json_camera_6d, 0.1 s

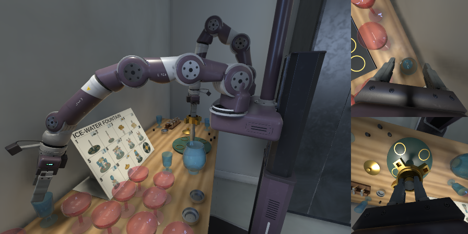R 111 -19 991, -1 95 31, 10 31 -95, 25. L -429 225 494, -35 94 3, -61 -25 75, 74. Base. Camera 507, 1 -95 -30
{"right": {"position": [0.111, -0.019, 0.991], "rotation": [0.994, -0.018, 0.104, 0.105, 0.306, -0.946], "gripper": 0.025}, "left": {"position": [-0.429, 0.225, 0.494], "rotation": [-0.709, -0.246, -0.661, -0.612, -0.252, 0.750], "gripper": 0.074}, "base": [0.000, 0.000, 0.000]}

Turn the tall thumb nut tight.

{"right": {"position": [0.111, -0.019, 0.991], "rotation": [0.935, 0.118, -0.334, -0.354, 0.280, -0.892], "gripper": 0.000}, "left": {"position": [-0.428, 0.225, 0.494], "rotation": [-0.709, -0.245, -0.661, -0.612, -0.252, 0.750], "gripper": 0.074}, "base": [0.000, 0.000, 0.000]}
